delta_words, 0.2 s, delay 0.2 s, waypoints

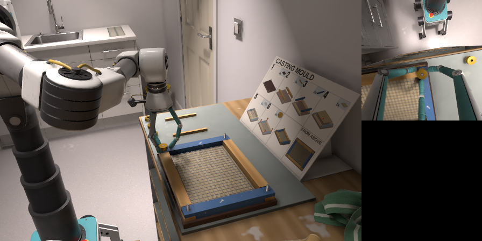R -90 539 845, 0 100 0, 41 0 91, 36, tips 0 -25 199, 22 12 199, -21 12 199. Base. Camera 1459, -3 47 88, 100 6 0

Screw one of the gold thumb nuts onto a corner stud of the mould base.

R away 1 ccw 63 open 1t500501500i499500500m500499500 B500500500
